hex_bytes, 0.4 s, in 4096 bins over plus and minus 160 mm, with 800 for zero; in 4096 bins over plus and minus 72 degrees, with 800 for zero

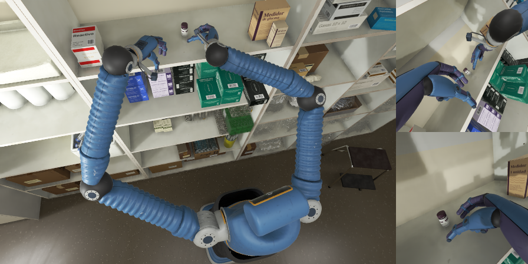R -5 661 828, -66 49 57, 61 -10 79, 52, tips 15 8 144, 23 75 142, 7 75 142, -9 31 70. L -142 608 623, 16 90 39, -35 43 -83, 46, tips 14 -11 144, 24 -72 143, 6 -72 142, -9 -31 70. Camera 2400, 1 89 45, 100 -2 0

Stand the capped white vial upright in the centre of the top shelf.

8556754F282E7B98378DF8008008008008008008008008008008008007F88067FF8008008009AC800800800800800800800800800800800800
